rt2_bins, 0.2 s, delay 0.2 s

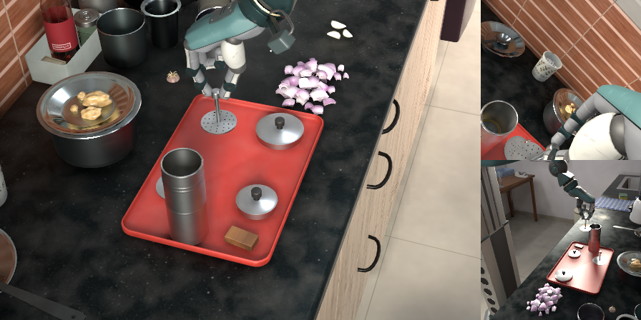R 481 3 222, 0 0 -100, 100 -2 0, 0, tips 15 38 124, 16 61 125, 6 44 63. Camera 208 792 894, 21 -69 -69, -96 -27 -3

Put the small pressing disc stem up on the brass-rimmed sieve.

0 134 143 127 128 129 137 255 128 128 128 128 128 128 128 128 128
